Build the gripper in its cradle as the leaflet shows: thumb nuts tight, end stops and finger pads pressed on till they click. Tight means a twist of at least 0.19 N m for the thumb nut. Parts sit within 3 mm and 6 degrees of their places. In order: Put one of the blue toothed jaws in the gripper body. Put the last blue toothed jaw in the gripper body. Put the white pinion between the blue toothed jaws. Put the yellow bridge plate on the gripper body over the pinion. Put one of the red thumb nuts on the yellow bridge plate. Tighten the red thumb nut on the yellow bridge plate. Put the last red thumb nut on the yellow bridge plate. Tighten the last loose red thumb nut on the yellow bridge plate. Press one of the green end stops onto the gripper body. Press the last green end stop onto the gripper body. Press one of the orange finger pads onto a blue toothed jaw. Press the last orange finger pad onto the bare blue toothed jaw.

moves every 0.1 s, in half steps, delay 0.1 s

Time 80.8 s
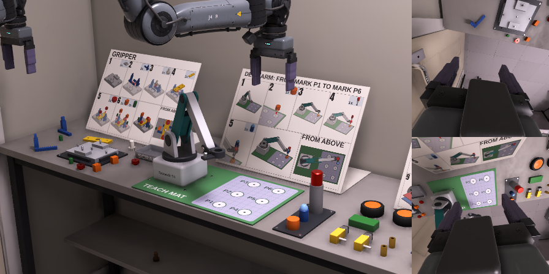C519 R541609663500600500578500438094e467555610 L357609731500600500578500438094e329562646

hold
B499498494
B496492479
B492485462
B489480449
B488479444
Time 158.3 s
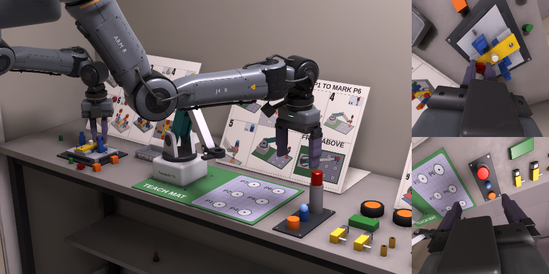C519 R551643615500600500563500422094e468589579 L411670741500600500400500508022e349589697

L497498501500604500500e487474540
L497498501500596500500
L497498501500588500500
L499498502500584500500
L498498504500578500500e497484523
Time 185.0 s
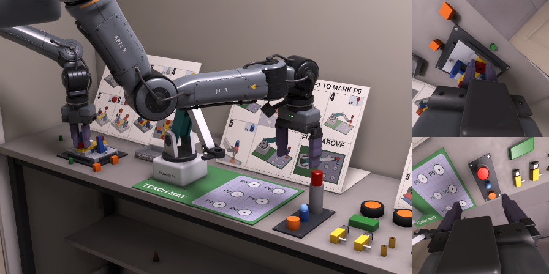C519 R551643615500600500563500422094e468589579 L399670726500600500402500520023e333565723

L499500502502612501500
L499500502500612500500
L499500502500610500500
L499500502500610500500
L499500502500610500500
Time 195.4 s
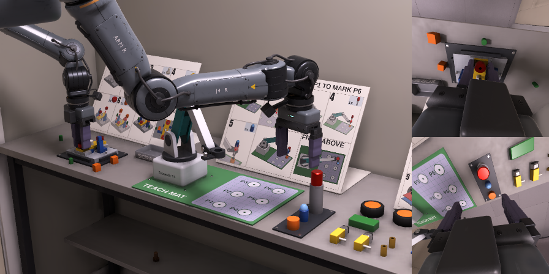C519 R551643615500600500563500422094e468589579 L399670726500600500427500569030e335562726

L500500500500388500500
L500500500500388500500
L500500500500388500500
L500500500500386500500e490526474
L500500500500388500500
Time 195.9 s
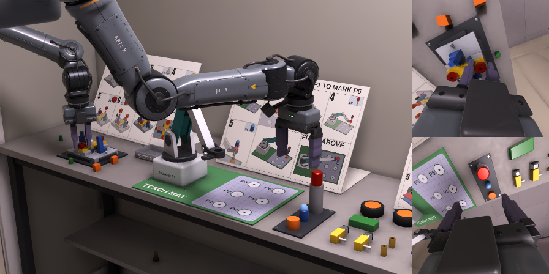C519 R551643615500600500563500422094e468589579 L399670726500600500409500459030e332567721

L499502497500388500500
L500500500500388500500
L500500500500388500500
L500500500500388500500
L500500500500388500500
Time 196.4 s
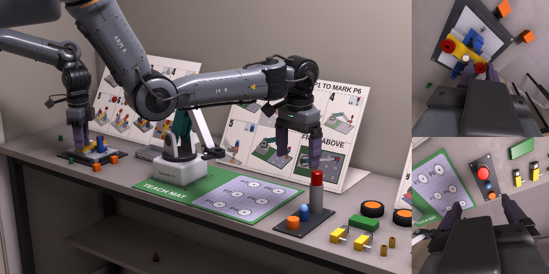C519 R551643615500600500563500422094e468589579 L399670726500600500492500400030e330574714

L500500500500396500500
L500500500500436500500
L500500500500478500500
hold
hold
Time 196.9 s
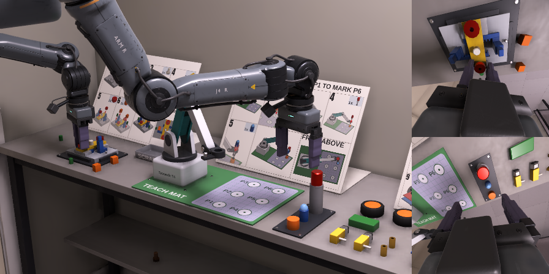C519 R551643615500600500563500422094e468589579 L399670726500600500551500414030e330579707

L500500500500500500484
hold
hold
hold
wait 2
L500500500500508500500
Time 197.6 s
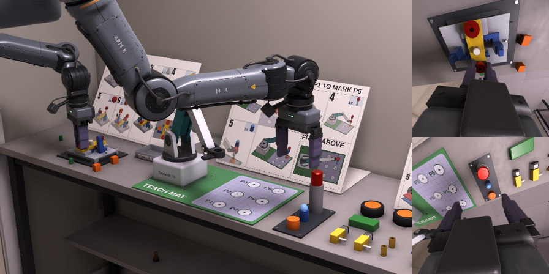C519 R551643615500600500563500422094e468589579 L399670726500600500551500414023e330579707

L500500500500548500500
L500500500500590500490
L500502500500608500500
L500502500502610501500
L500502500502612501500
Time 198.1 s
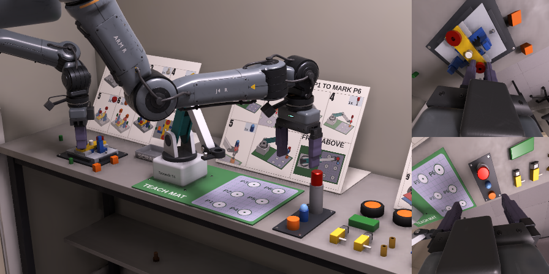C519 R551643615500600500563500422094e468589579 L399670726500600500497500400022e330575713

L499502502500612500500
L499502502500612500500
L499502502500612500500
L499502502500610500500
L499502502501610498500
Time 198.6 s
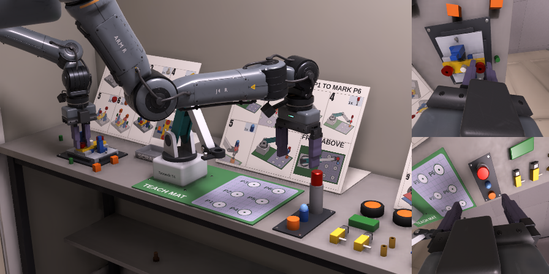C519 R551643615500600500563500422094e468589579 L399670726500600500411500454022e332568720

L501502503501612498500
L501502503500612500500
L501502503502612501500
L501502503501612498500
L501502503501610498500
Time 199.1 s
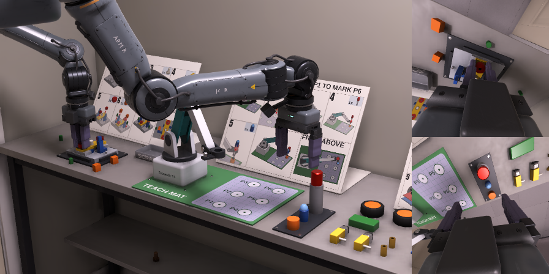C519 R551643615500600500563500422094e468589579 L399670726500600500417500556022e334563725

L501502503500610500500
L501502503500612500500
L503502503501610498500
L501502503501600498500
L501502503502588501500
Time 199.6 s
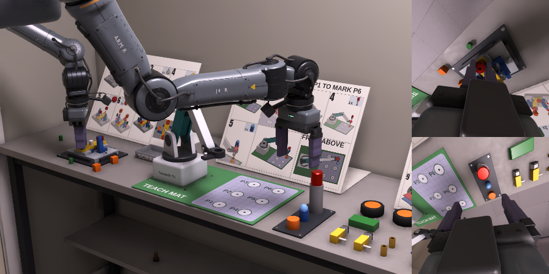C519 R551643615500600500563500422094e468589579 L399670726500600500506500600022e337558729

L501500503502582501490
L504500502500576500500
L502500501500548500500
hold
hold
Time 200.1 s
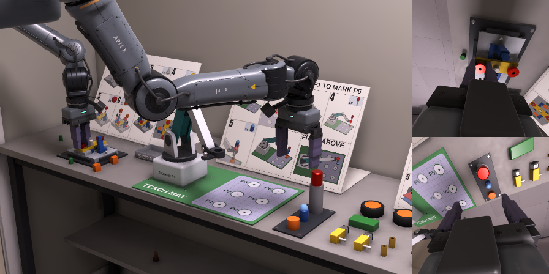C519 R551643615500600500563500422094e468589579 L399670726500600500568500573023e339556731

hold
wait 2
L502500501500520500500
L502500501500540500500
L502500501500548500500
L501500503501546498500
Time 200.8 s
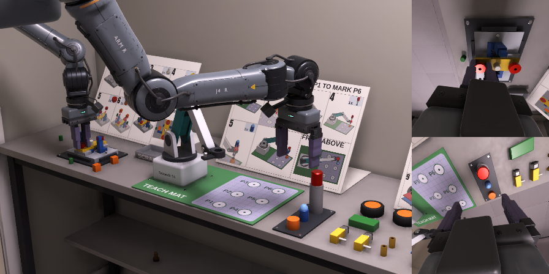C519 R551643615500600500563500422094e468589579 L399670726500600500576500565023e340555732

L501500503501530498500
L502500501500512500500
hold
hold
L502500501500502500515
L502500501500502500506
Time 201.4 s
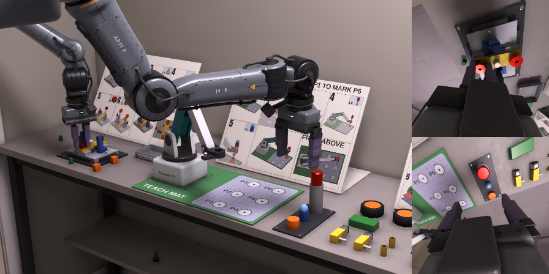C519 R551643615500600500563500422094e468589579 L399670726500600500590500544024e340554732

hold
hold
L502492501
L500476500
L495456496500494500500
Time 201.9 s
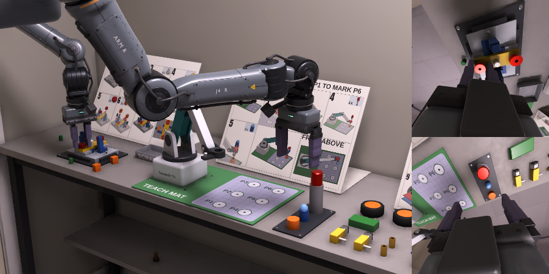C519 R551643615500600500563500422094e468589579 L399669726500600500590500543030e340554732

L489438489500484500500
L482442477500472500500
L472464464500458500500
L471498461499456502500
L478534471499464502500
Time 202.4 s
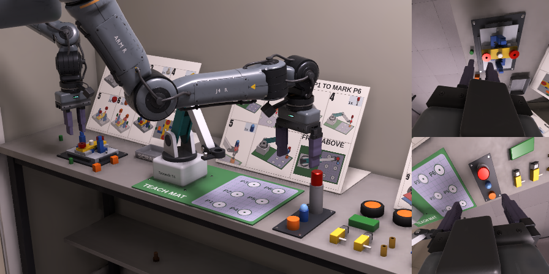C519 R551643615500600500563500422094e468589579 L396657723501600501582499557030e333548734

L488558482500478500500
L494566493
L498556499
L500536500
L500520500
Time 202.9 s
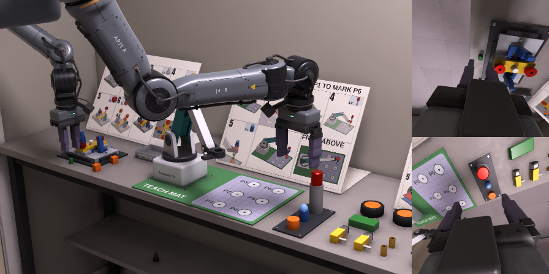C519 R551643615500600500563500422094e468589579 L392670717500600500567500574030e334554731

hold
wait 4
L500500500500500500494
hold
hold
L500500500500500500504
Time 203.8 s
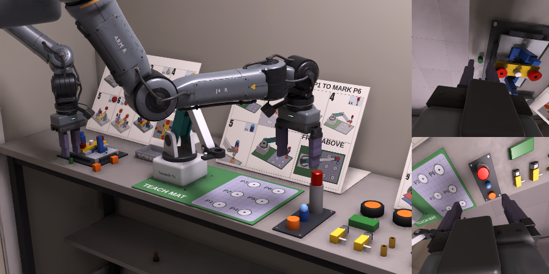C519 R551643615500600500563500422094e468589579 L392672717500600500567500574030e334556730

hold
hold
L500508500
L503520499
L502526496
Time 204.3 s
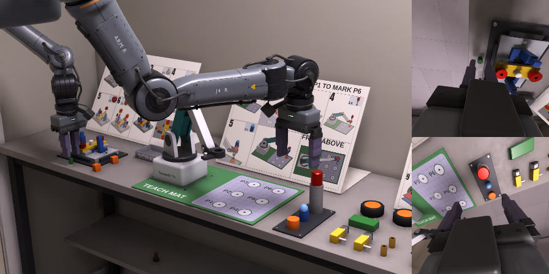C519 R551643615500600500563500422094e468589579 L392674717500600500567500574024e335556730

L501526498
L500518500
hold
hold
hold
L500500500500500500476
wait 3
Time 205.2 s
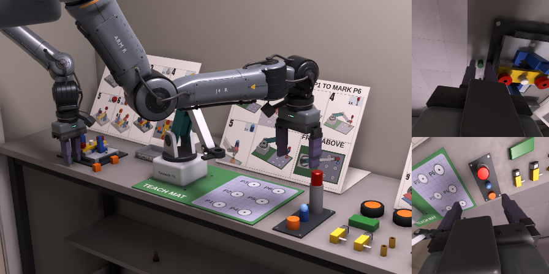C519 R551643615500600500563500422094e468589579 L393678717500600500567500574024e337559729

hold
hold
L500498500
L500482500
L502462501
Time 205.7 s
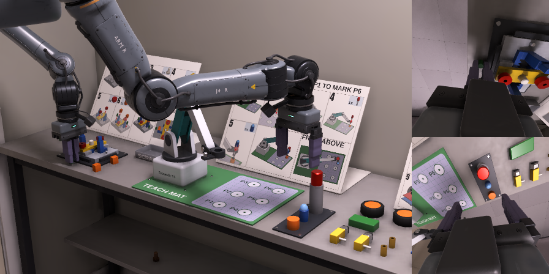C519 R551643615500600500563500422094e468589579 L393678717500600500568500574012e337559729

L507430503
L521404507500498500500
L550400515500496500500
L579412523499494502500
L592442524499494502500
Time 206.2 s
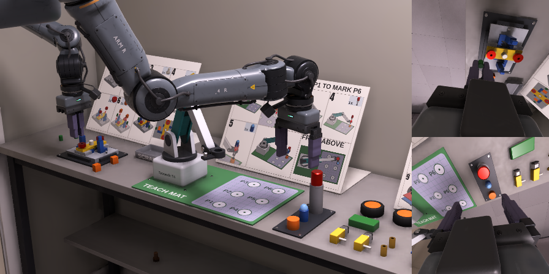C519 R551643615500600500563500422094e468589579 L400656719501600501566499575012e335551733

L590478523499496502500
L569524517500496500500
L545560511
L520576504
L506572501
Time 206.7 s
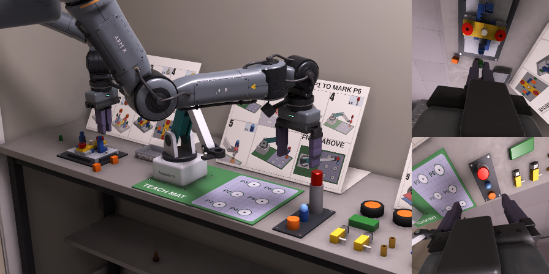C519 R551643615500600500563500422094e468589579 L418657724500600500563500577012e352556733

L500554500
L498532499
L497514501
L500504500
hold
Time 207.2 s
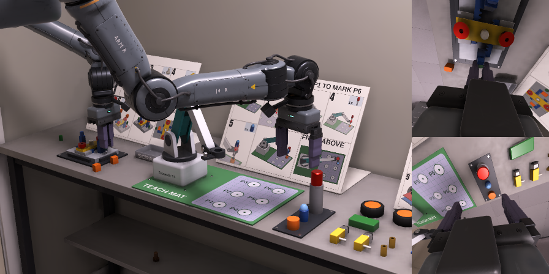C519 R551643615500600500563500422094e468589579 L419670724500600500563500577012e355561729

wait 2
L502502501
L503504499
L503508499
L503510499
L500510500
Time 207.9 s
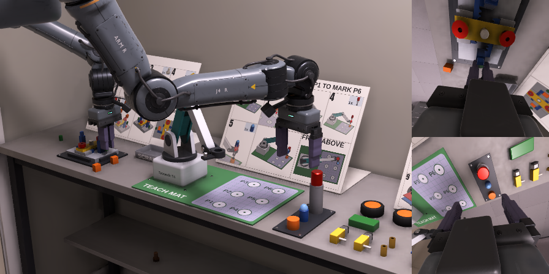C519 R551643615500600500563500422094e468589579 L419671724500600500563500577012e356562729

L500510500
L500516500
L500520500
L501500498
hold
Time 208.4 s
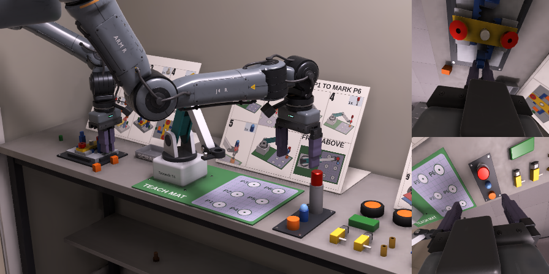C519 R551643615500600500563500422094e468589579 L419673724500600500563500577012e357563728

L502490501
L502498501
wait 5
L500500500
hold
L500502500
hold
hold
hold
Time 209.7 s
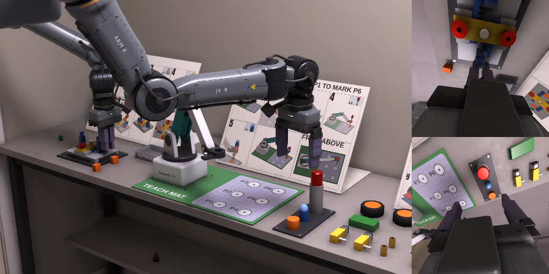C519 R551643615500600500563500422094e468589579 L419672724500600500563500577012e356562729

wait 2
L500502500
hold
L500504500
hold
L500508500
L500512500
L502512501
L502508501
hold
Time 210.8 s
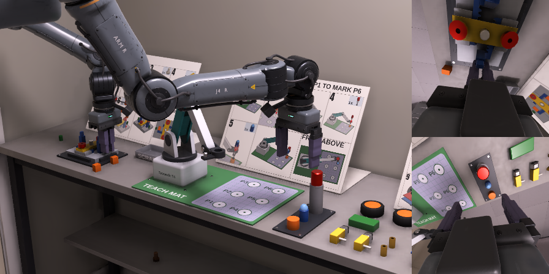C519 R551643615500600500563500422094e468589579 L419673724500600500563500577012e357563728

hold
L502500501
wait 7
L502500501500500500517
hold
hold
hold
L500500500
hold
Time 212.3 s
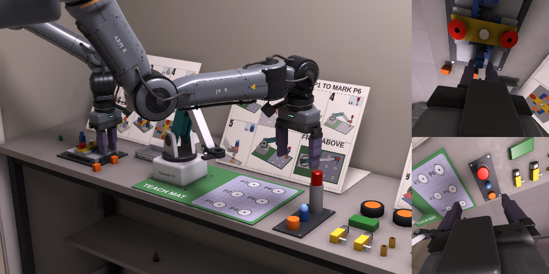C519 R551643615500600500563500422094e468589579 L420673724500600500563500577029e357563728

hold
L500490500
L500476500
L500452500500498500500
L499426502
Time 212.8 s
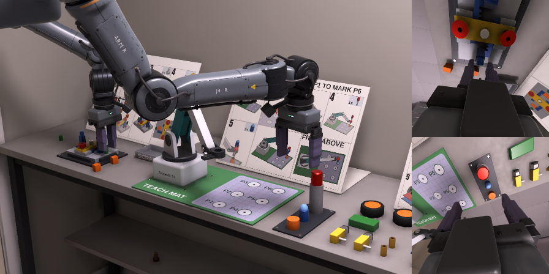C519 R551643615500600500563500422094e468589579 L419670724500600500563500578029e356562729

L493414510500490500500
L481416518499478502500
L469438532499462502500
L456468546500446500500
L446496555500436500500
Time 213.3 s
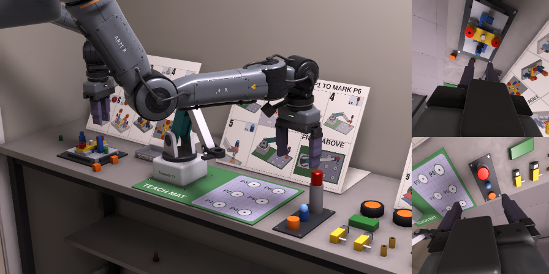C519 R551643615500600500563500422094e468589579 L414650729500600500544500590029e348553734

L442512560500432500500
L444518561500430500500
L444520561500430500500
L444520561500430500500
L444518561500430500500
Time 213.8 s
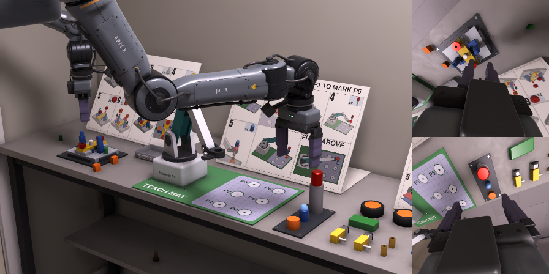C519 R551643615500600500563500422094e468589579 L399653746500600500480500598029e336549734

L444518561500432500500
L445520561500432500500
L444520561500430500500
L444518559501430498500
L448516556502434501500
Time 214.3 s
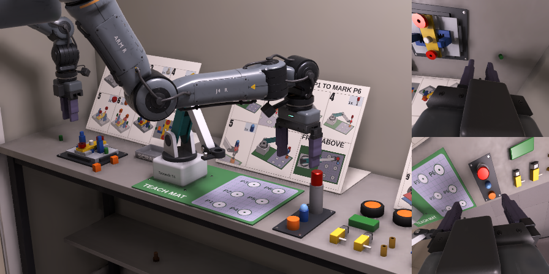C519 R551643615500600500563500422094e468589579 L385658761500600499428500569029e330548733

L451516553502440501500
L462522543500452500500
L472532529500466500500
L487538516500480500500
L495542507
